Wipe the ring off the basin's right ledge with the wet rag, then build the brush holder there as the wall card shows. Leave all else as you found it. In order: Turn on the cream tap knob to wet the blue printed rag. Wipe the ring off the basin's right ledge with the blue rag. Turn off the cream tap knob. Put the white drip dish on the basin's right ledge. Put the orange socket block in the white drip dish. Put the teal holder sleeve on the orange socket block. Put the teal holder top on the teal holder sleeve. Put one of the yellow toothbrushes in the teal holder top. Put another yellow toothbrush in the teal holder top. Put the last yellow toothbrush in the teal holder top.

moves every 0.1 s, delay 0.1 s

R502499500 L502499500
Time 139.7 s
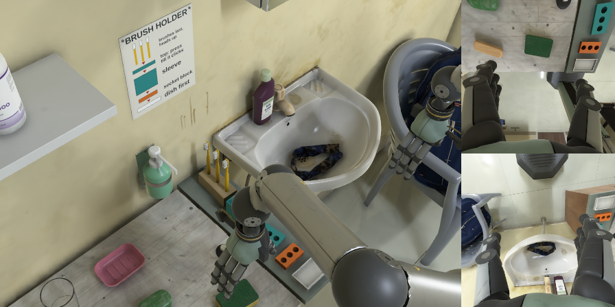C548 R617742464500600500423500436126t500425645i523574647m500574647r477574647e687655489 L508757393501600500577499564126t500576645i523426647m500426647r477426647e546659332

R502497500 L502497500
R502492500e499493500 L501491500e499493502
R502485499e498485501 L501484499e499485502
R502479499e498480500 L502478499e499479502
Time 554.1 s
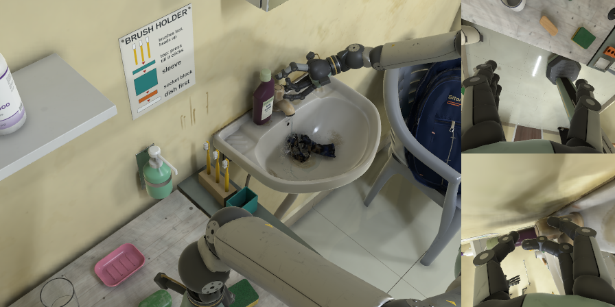C548 R540766554408533477532595507008t500458645i523524647m500484621r477523645e654699524 L488726343501600501551499586126t500576645i523426647m500426647r477426647e544628298

hold
hold
hold
hold
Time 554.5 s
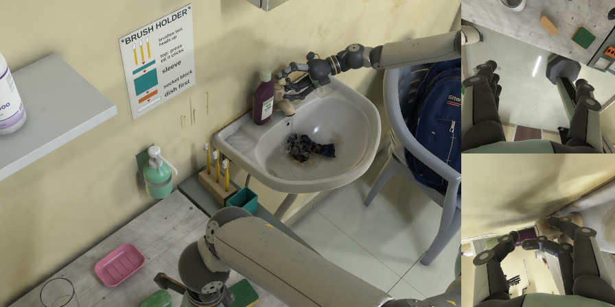C548 R540766554408533477532595507008t500458645i523524647m500484621r477523645e654699524 L488726343501600501551499586126t500576645i523426647m500426647r477426647e544628298

hold
hold
hold
hold
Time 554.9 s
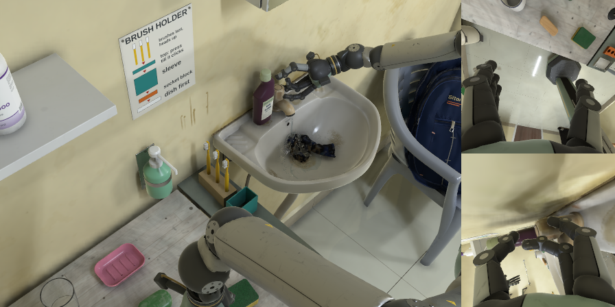C548 R540766554408533477532595507008t500458645i523524647m500484621r477523645e654699524 L488726343501600501551499586126t500576645i523426647m500426647r477426647e544628298

hold
hold
hold
hold
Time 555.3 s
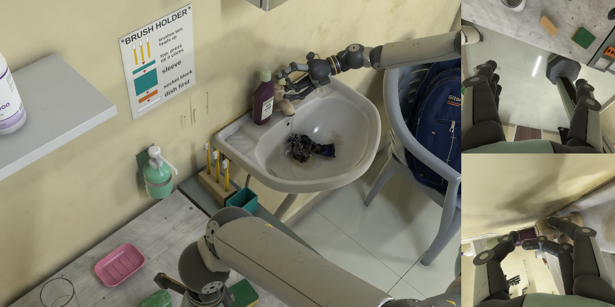C548 R540766554408533477532595507008t500458645i523524647m500484621r477523645e654699524 L488726343501600501551499586126t500576645i523426647m500426647r477426647e544628298

hold
hold
hold
hold
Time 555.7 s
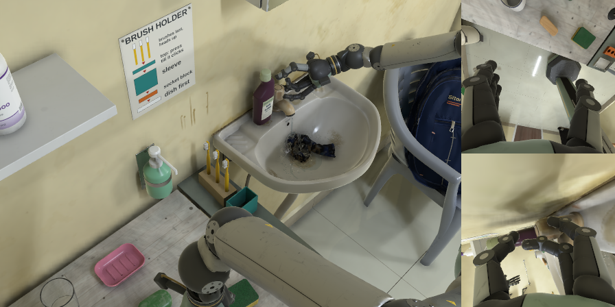C548 R540766554408533477532595507008t500458645i523524647m500484621r477523645e654699524 L488726343501600501551499586126t500576645i523426647m500426647r477426647e544628298

hold
hold
hold
hold
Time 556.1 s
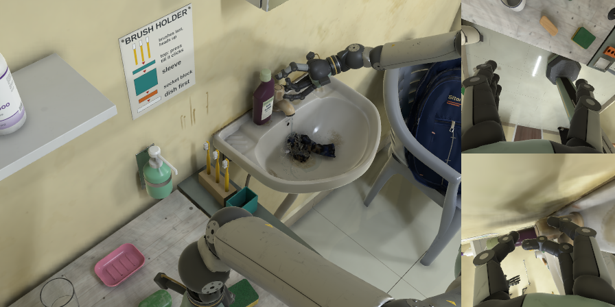C548 R540766554408533477532595507008t500458645i523524647m500484621r477523645e654699524 L488726343501600501551499586126t500576645i523426647m500426647r477426647e544628298

hold
hold
hold
hold
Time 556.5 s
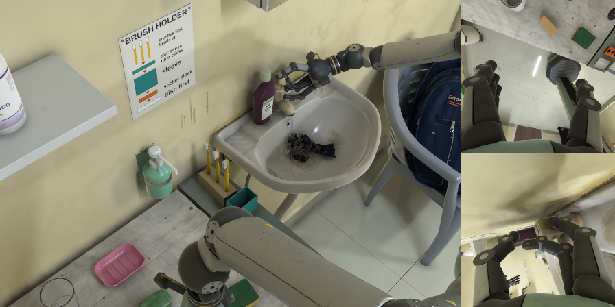C548 R540766554408533477532595507008t500458645i523524647m500484621r477523645e654699524 L488726343501600501551499586126t500576645i523426647m500426647r477426647e544628298

hold
hold
hold
hold
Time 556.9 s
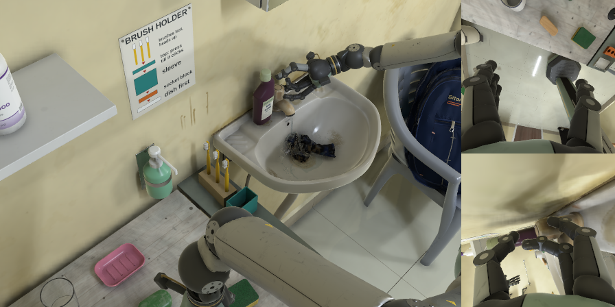C548 R540766554408533477532595507008t500458645i523524647m500484621r477523645e654699524 L488726343501600501551499586126t500576645i523426647m500426647r477426647e544628298

hold
hold
hold
hold
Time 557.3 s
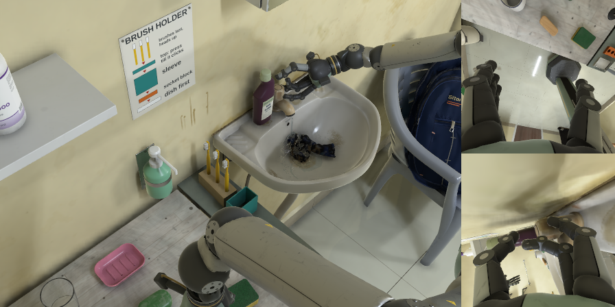C548 R540766554408533477532595507008t500458645i523524647m500484621r477523645e654699524 L488726343501600501551499586126t500576645i523426647m500426647r477426647e544628298

hold
hold
hold
hold
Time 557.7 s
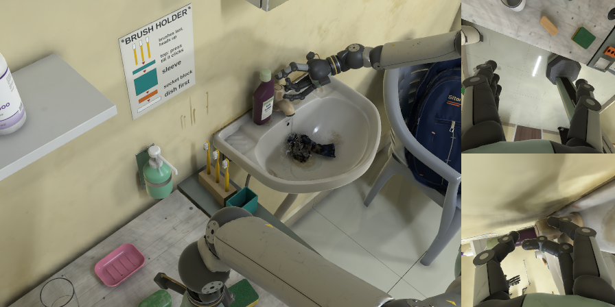C548 R540766554408533477532595507008t500458645i523523647m500484621r477523645e654699524 L488726343501600501551499586126t500576645i523426647m500426647r477426647e544628298

hold
hold
hold
hold
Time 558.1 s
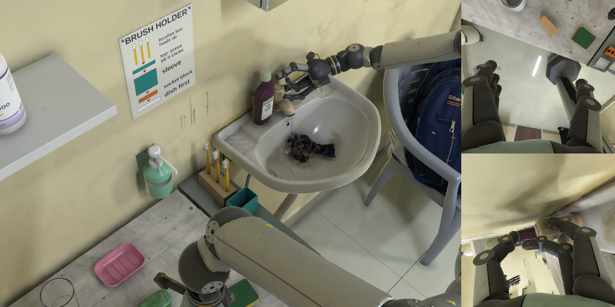C548 R540766554408533477532595507008t500458645i523523647m500484621r477523645e654699524 L488726343501600501551499586126t500576645i523426647m500426647r477426647e544628298

hold
hold
hold
hold
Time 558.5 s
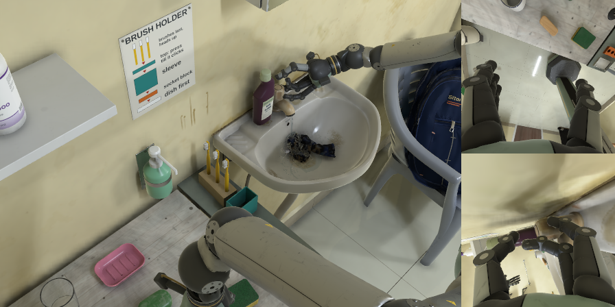C548 R540766554408533477532595507008t500458645i523523647m500484621r477523645e654699524 L488726343501600501551499586126t500576645i523426647m500426647r477426647e544628298

hold
hold
hold
hold
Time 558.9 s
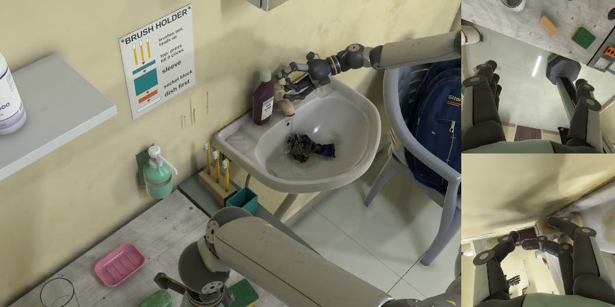C548 R540766554408533477532595507008t500458645i523523647m500484621r477523645e654699524 L488726343501600501551499586126t500576645i523426647m500426647r477426647e544628298

hold
hold
hold
hold
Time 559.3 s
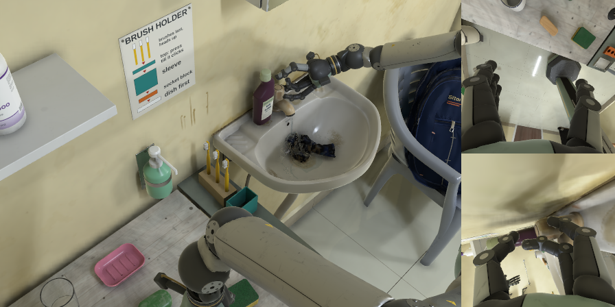C548 R540766554408533477532595507008t500458645i523523647m500484621r477523645e654699524 L488726343501600501551499586126t500576645i523426647m500426647r477426647e544628298

hold
hold
hold
hold
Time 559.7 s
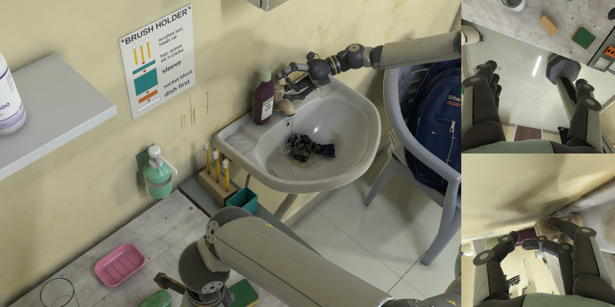C548 R540766554408533477532595507008t500458645i523523647m500484621r477523645e654699524 L488726343501600501551499586126t500576645i523426647m500426647r477426647e544628298

hold
R494498497
R498498498
R501498499
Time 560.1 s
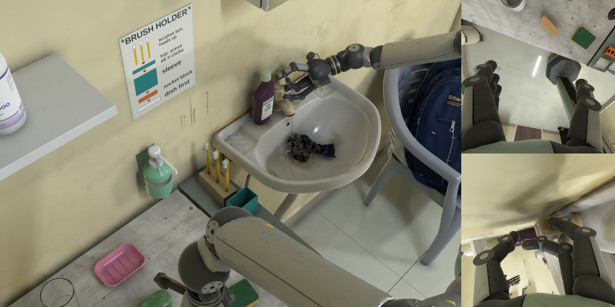C548 R540765554408533477532595507008t500458645i523524647m500484621r477523645e654699524 L488726343501600501551499586126t500576645i523426647m500426647r477426647e544628298

R505498500i500499499r500499502
R510498501501500502500i500499498r500496502
R514499501500501501500
R510498500i500502500r500497500
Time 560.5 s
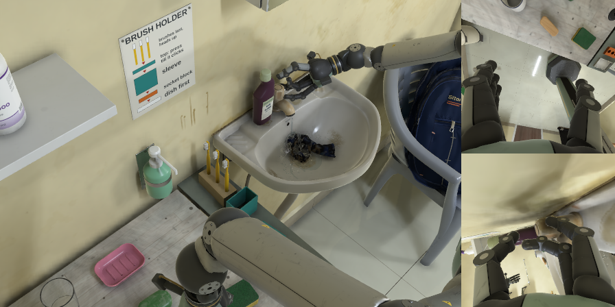C548 R541765555408531477530595508008t500458645i523521647m500484621r477524647e657699524 L488726343501600501551499586126t500576645i523426647m500426647r477426647e544628297

Rr500500499
hold
R500499499r500502500
hold
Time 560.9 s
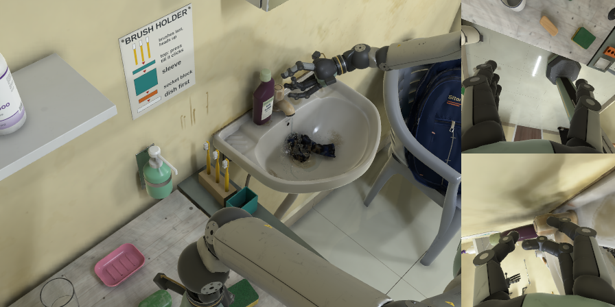C548 R544765555408531478530595507008t500458645i523523646m500484621r477521647e659698524 L488726343501600501551499586126t500576645i523426647m500426647r477426647e544628297

Rr500501500
hold
hold
hold
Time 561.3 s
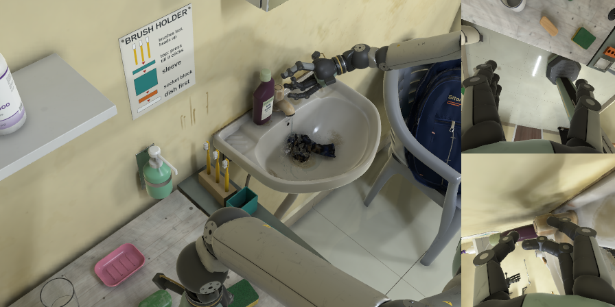C548 R544765555408531477530595507008t500458645i523523646m500484621r477523647e659698524 L488726343501600501551499586126t500576645i523426647m500426647r477426647e544628297

hold
hold
hold
hold
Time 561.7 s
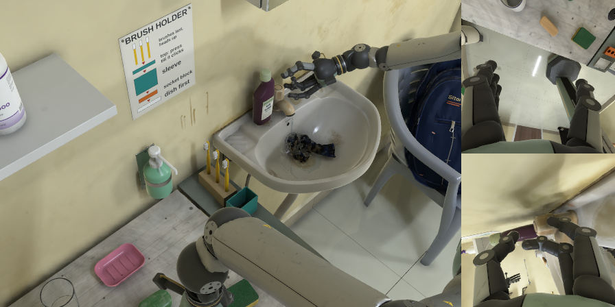C548 R544765555408531477530595507008t500458645i523523646m500484621r477523647e659698524 L488726343501600501551499586126t500576645i523426647m500426647r477426647e544628297

hold
hold
hold
hold
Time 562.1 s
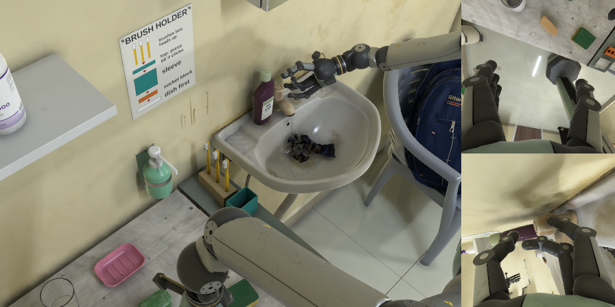C548 R544765555408531477530595507008t500458645i523523646m500484621r477523647e659698524 L488726343501600501551499586126t500576645i523426647m500426647r477426647e544628297

hold
hold
hold
hold
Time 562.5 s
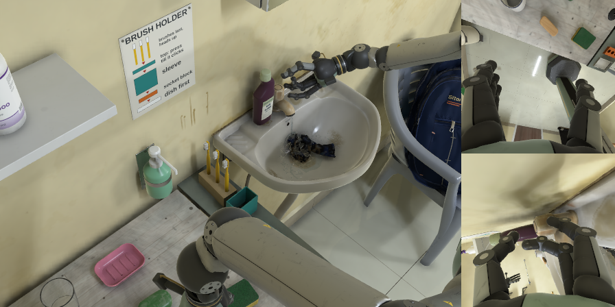C548 R544765555408531477530595507008t500458645i523523646m500484621r477523647e659698524 L488726343501600501551499586126t500576645i523426647m500426647r477426647e544628297

hold
hold
hold
hold
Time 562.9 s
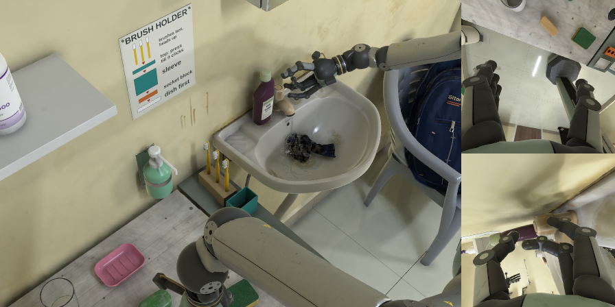C548 R544765555408531477530595507008t500458645i523523646m500484621r477523647e659698524 L488726343501600501551499586126t500576645i523426647m500426647r477426647e544628297

hold
hold
hold
hold
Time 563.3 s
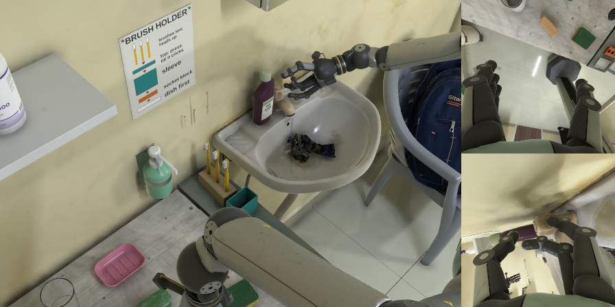C548 R544765555408531477530595507008t500458645i523523646m500484621r477523647e659698524 L488726343501600501551499586126t500576645i523426647m500426647r477426647e544628297

hold
hold
hold
hold
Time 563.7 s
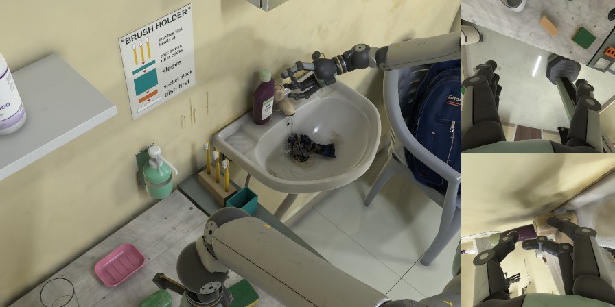C548 R544765555408531477530595507008t500458645i523523646m500484621r477523647e659698524 L488726343501600501551499586126t500576645i523426647m500426647r477426647e544628297

hold
hold
hold
hold
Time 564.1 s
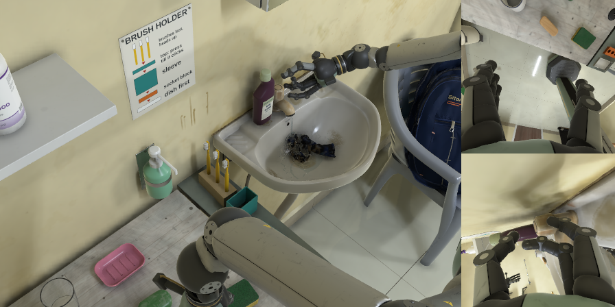C548 R544765555408531477530595507008t500458645i523523646m500484621r477523647e659698524 L488726343501600501551499586126t500576645i523426647m500426647r477426647e544628297

hold
hold
hold
hold
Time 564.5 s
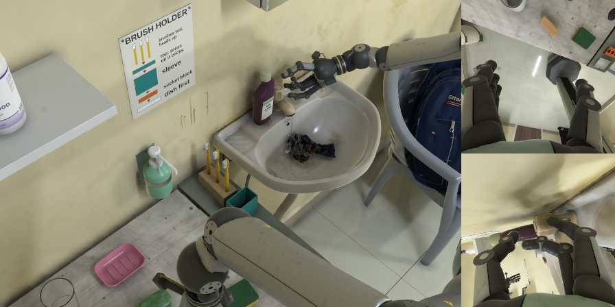C548 R544765555408531477530595507008t500458645i523523646m500484621r477523647e659698524 L488726343501600501551499586126t500576645i523426647m500426647r477426647e544628297

hold
hold
hold
hold
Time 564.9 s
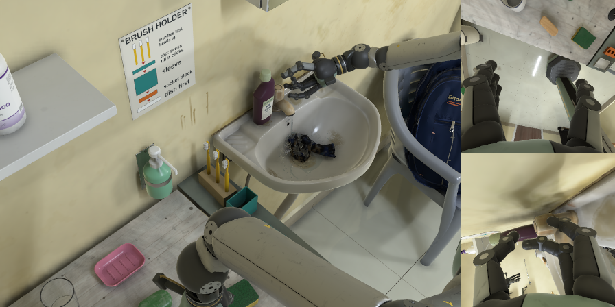C548 R544765555408531477530595507008t500458645i523523646m500484621r477523647e659698524 L488726343501600501551499586126t500576645i523426647m500426647r477426647e544628297

hold
hold
hold
hold
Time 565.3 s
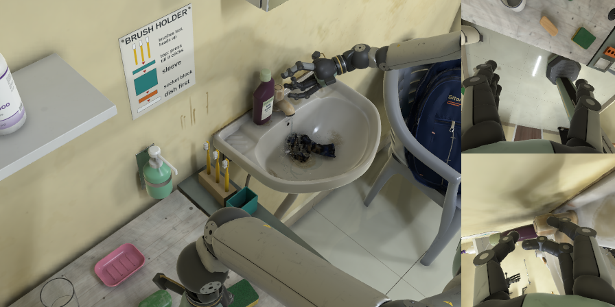C548 R544765555408531477530595507008t500458645i523523646m500484621r477523647e659698524 L488726343501600501551499586126t500576645i523426647m500426647r477426647e544628297

hold
hold
hold
hold
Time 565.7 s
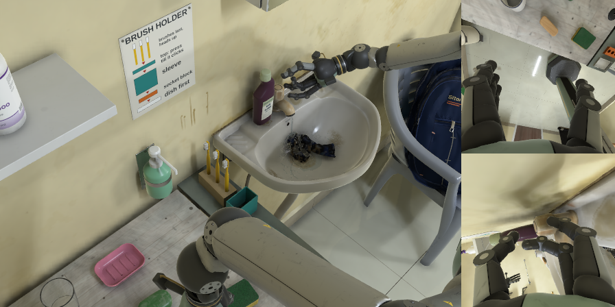C548 R544765555408531477530595507008t500458645i523523646m500484621r477523647e659698524 L488726343501600501551499586126t500576645i523426647m500426647r477426647e544628297

hold
hold
R509499499500503500500t500503500i500503500m500540525r500503500
R517499498499506499500t500506500m500542526
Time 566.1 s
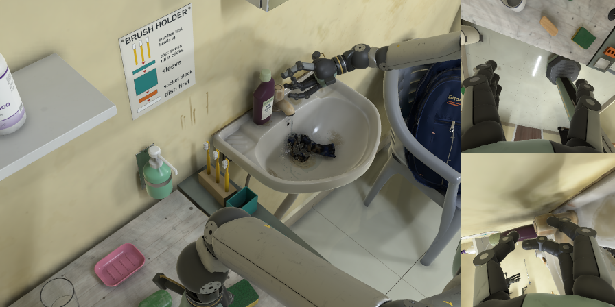C548 R544765555408531477530595507008t500458645i523523646m500484621r477523647e659698524 L488726343501600501551499586126t500576645i523426647m500426647r477426647e544628297

R523501496494511495500t500510500r500503500
R523504493489516492500t500512500
R518508490485518490500t500502500i500499500m500505501r500499500
R512511489482519488500t500508498i500495499m500497499r500495499
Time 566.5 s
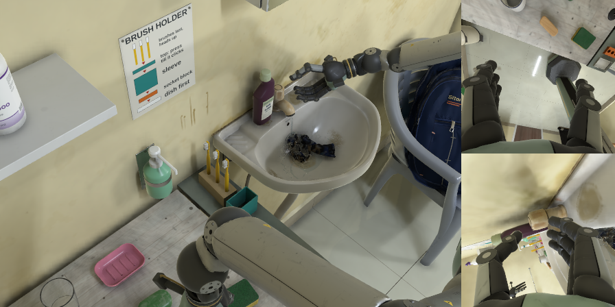C548 R552766554407536490536593494041t500465645i523526647m500524647r477526647e671693524 L488726343501600501551499586126t500576645i523426647m500426647r477426647e544628297

R507511488481520489500t500502500i500501500m500501500r500501500
R504511488481520490500i500501500r500501500
R505512488482521491500t500506499i500499500m500499500r500499500
R505512488483522492500t500503500i500501500m500502500r500501500
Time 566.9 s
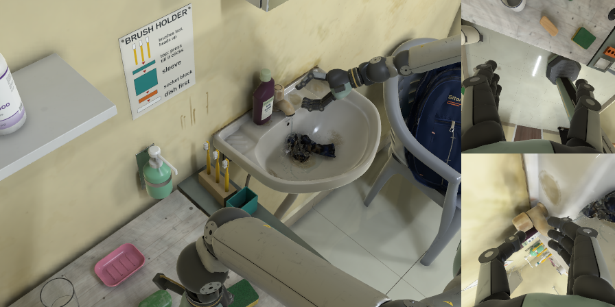C548 R556772549413550505543579457037t500470645i523525646m500524646r477525646e677691523 L488726343501600501551499586126t500576645i523426647m500426647r477426647e544628298

R506512488482523492500
R505512488482523493500
R504513487482523494500e490499502
R504514487483523495500i500501500r500501500e485498503
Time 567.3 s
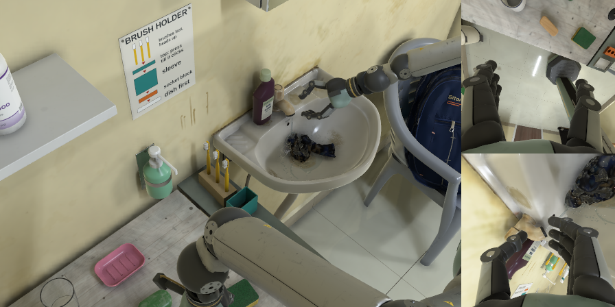C548 R558778545424562518531559425035t500472645i523525646m500526647r477525646e677691523 L488726343501600501551499586126t500576645i523426647m500426647r477426647e544628298

R504514488483523495500e485501502
R505513488483523494500e483502502
R505514487482524494500
R504515487483524494500
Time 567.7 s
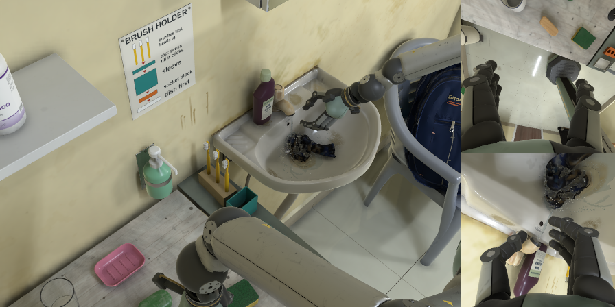C548 R560784540437574525505535407036t500472645i523526646m500526647r477526646e671690524 L488726343501600501551499586126t500576645i523426647m500426647r477426647e544628298

R504514487484524494500
R504515488484525494500
R505515488485526494500
R505515487487526494500
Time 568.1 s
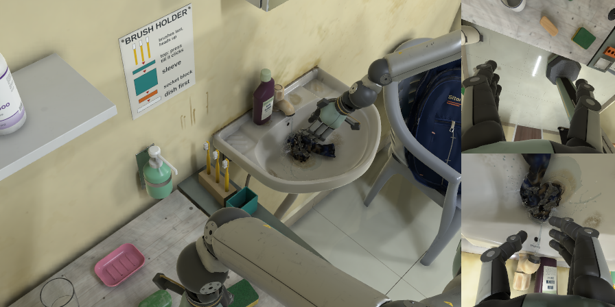C548 R562792535453585525471513405036t500472645i523526646m500526647r477526646e662692525 L488726343501600501551499586126t500576645i523426647m500426647r477426647e544628298

R504515487488526494500
R504513489490524495500e469505496
R503509492494518496500e477503497
R502505494496512497500
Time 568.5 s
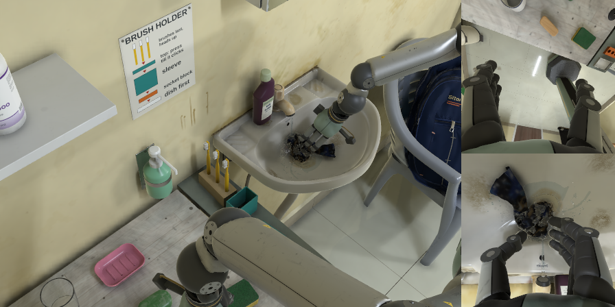C548 R564798530470592524439501421036t500472645i523526646m500526647r477526646e651695524 L488726343501600501551499586126t500576645i523426647m500426647r477426647e544628298

R503503497498507498500
R501500499
hold
hold
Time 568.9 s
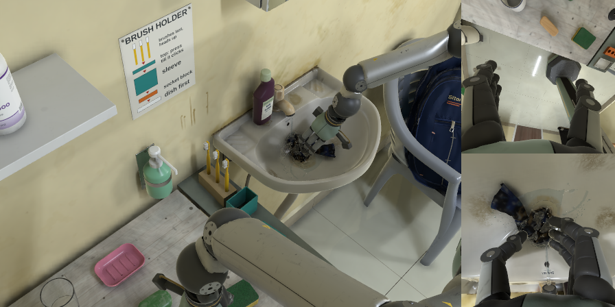C548 R565800528476594524430501429036t500472645i523526646m500526647r477526646e647696523 L488726343501600501551499586126t500576645i523426647m500426647r477426647e544628297

R501500500
hold
hold
hold
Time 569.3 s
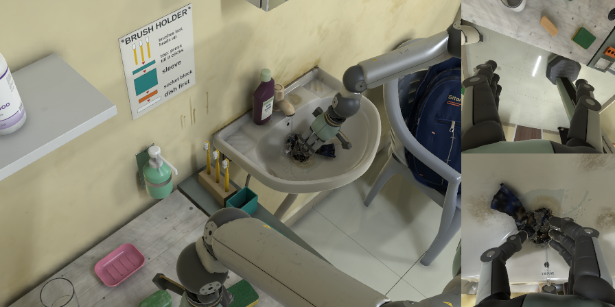C548 R565800528476594524430501429036t500472645i523526646m500526647r477526646e647696523 L488726343501600501551499586126t500576645i523426647m500426647r477426647e544628297

hold
hold
hold
hold
